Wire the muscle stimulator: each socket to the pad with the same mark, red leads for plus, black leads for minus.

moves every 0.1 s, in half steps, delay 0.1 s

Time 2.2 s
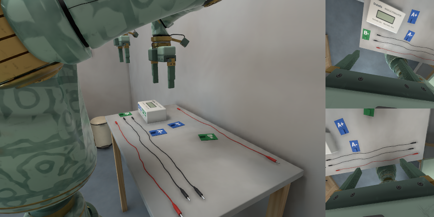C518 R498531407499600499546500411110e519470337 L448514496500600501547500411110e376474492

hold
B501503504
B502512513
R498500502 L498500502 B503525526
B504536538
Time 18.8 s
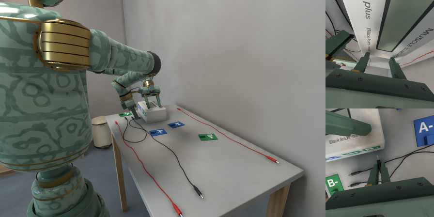C518 R460593482532594511535499406009e486512424 L486578490523574437594500534056e405518507

R516508508
R516502506
R518500507
R518500507
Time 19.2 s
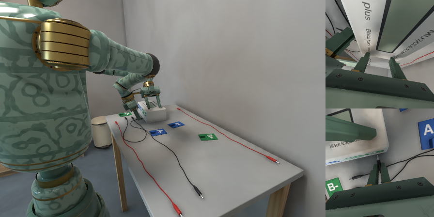C518 R462594484533594512535500406009e485514424 L486578490523574437594500534056e406518506

R512500504
hold
hold
hold
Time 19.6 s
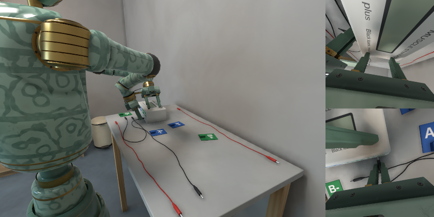C518 R464594485532594512535500406009e486514424 L486578490523574436594500534056e406518506

R510498502 L498516498
R514498504500502498500 L496514498
R518498505
R520498505502500496500 L494514496
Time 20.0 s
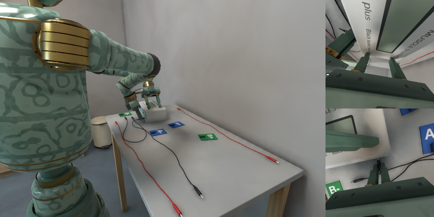C518 R465594485532594512535500406009e486514424 L486578490523574436594500535056e406518506

R522498505502500494500 L494514496
R524498507 L494514496
R520498505502502494500
hold
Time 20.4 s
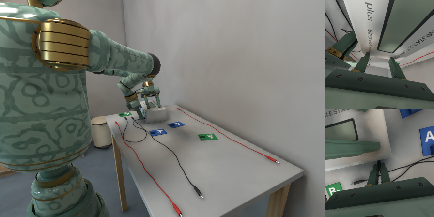C518 R466594486532594512535499407009e486514424 L485578489523574437594500535056e405518507

hold
R508500502502500498500
R498500498500500500500
R496500496
hold
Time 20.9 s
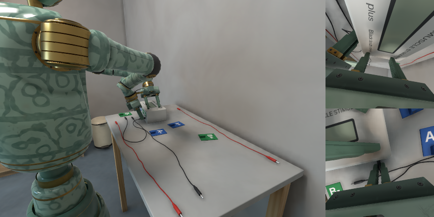C518 R466594486532594512536500407009e486514424 L485578489523574437594500535056e405518507

hold
R496500496498502502513
hold
hold
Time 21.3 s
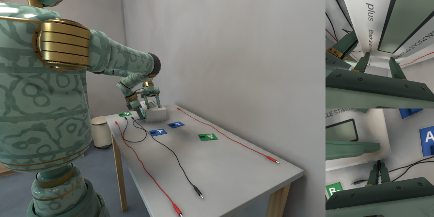C518 R466594485533594512535500406013e486514424 L485578489523574436594500535056e405518507

R500498500500500500500
L498510498
R498488500 L498492502
R496474496e508490498 L496470510
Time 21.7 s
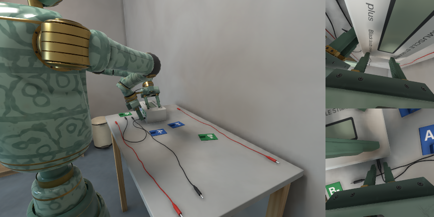C518 R466594485532594512535500406022e486514424 L485578489523574437594500535056e405518507

R488452488 L485452536
R485436474 L474452557
R503438450502502502500 L479470547
R524452423502504504500
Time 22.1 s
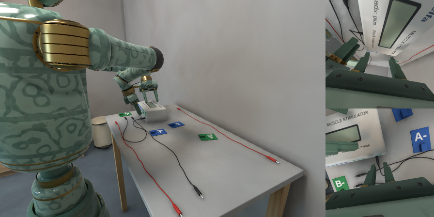C518 R464584482532594512535500406022e489508423 L482570498523574437594500535056e402514511

R539462407500506504500
R543466405500506504500
R543468409500506504500e566474422
R542470421502508506500e558482420
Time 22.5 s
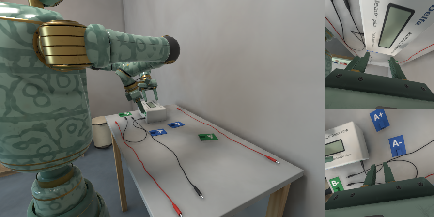C518 R472576464530595513532503405022e503500411 L482570498523574437594500534056e402513512

R531478459506520516500e542504433
R516490504511534526503
R507498536513542532500 L498500500
R503498550513542534506
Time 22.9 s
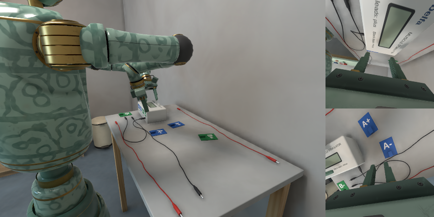C518 R477572458519597514514511402025e512500398 L482570498523574437594500534056e401513511

R502498552515542534500
R501498550517542534506 L496496504
R501500548517542532500 L481486537
R501498548515542532507 L464474575502500500500
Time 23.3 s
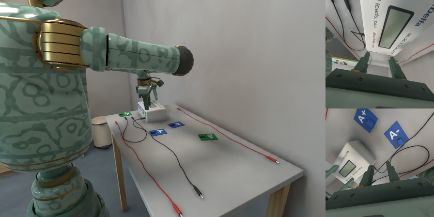C518 R477571469501598521479521404037e513509395 L481569499523574437594500534056e401513512

R501496550515542532500 L455466593504500502500
R501496550517542534506 L451466592504500502500
R503496550517542534500 L446472574510498506500
R503496548517542532506 L440480552516498508500
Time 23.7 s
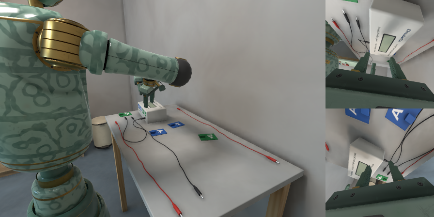C518 R478571478488594531451522416050e511517393 L473564516523576439594500535056e399508514

R501496544515538528500 L440500508524498511500
R501498540515532526500 L447516470528496515500
R505502540515532526500 L448528444535494517489
R507506548515536528500 L444538436539494519500
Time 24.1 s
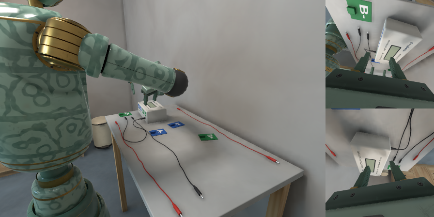C518 R478571489478586547423515437056e508525393 L460564518517588455593502538056e384503522

R506508554515540530500 L440548430543494521491
R505508550515536528500 L438552432543494521500
R505508538511528522500e470540507 L438554430545494521490
R503504520506516512500e482524505 L438552430545494523500
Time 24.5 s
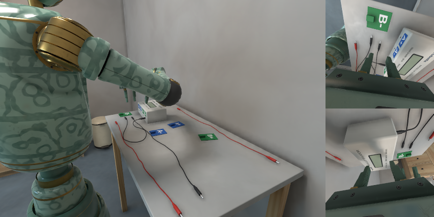C518 R480573499476576560408502461056e503534394 L448575505505599485591502542027e376499524

L438550430545494523500
R500498500 L438548430543494521500
L440542434539494519500
L450534443532494515500
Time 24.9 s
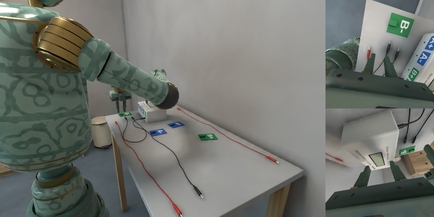C518 R480573501476574563406499465056e501537395 L436584492492599513589501546027e386499521

L463522459522496511497
L479510479512498506500
L494502494
hold
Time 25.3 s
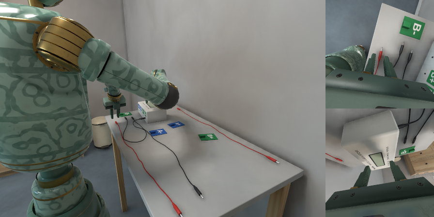C518 R480573501476574563406500465056e501537395 L428589483484594530587500549024e398501516

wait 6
R498498500
hold
hold
hold
L502518500500502500500
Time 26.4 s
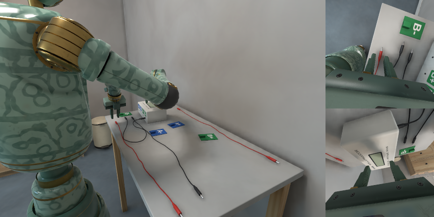C518 R480573501476574563406500465056e501537395 L428589483483594530587500549024e398501516

L504534502500504500500
L504538502500504500500
L502528502
L500524500
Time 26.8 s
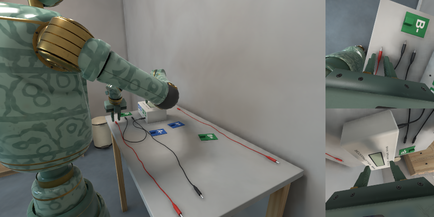C518 R480573501476574563406500465056e501537395 L429595484484594530588500547024e399505515

L500520500
L500514500
hold
L500504500500500500496
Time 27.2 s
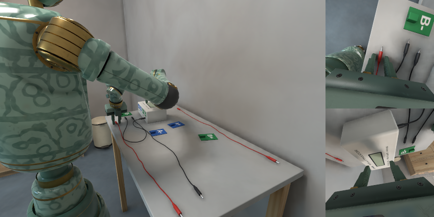C518 R480573501476574563406500465056e501537395 L429599484484594530588500547024e399507514

hold
hold
hold
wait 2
L498502498500500502481
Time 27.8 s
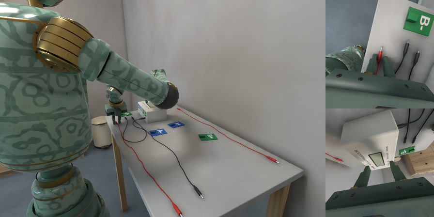C518 R480573501476574563406500465056e501537395 L430599484484594530588500547020e399507514

hold
hold
hold
hold
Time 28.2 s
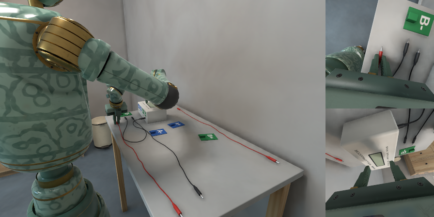C518 R480573501476574563406500465056e501537395 L430599484484594530588500547009e400507514

hold
L500480504498506500500
L506462508498514500500
L514462514500530500500
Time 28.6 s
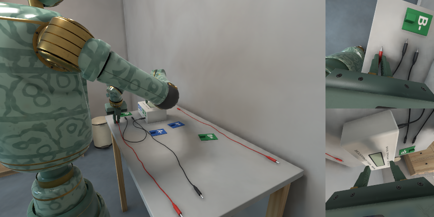C518 R480573501476574563406500465056e501537395 L430596484485594530590500544009e399506514

L521478517500546500500
L525488523500556500500
L527492525500558500500
L527492525500558500500
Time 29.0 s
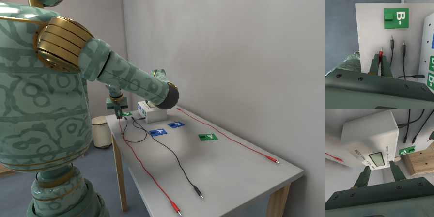C518 R480573501476574563406500465056e501537395 L434592489495594534599500512009e399499515

L527492523500558500500
L527492523500558500500
L527492521500558500500
L527492521500556500500
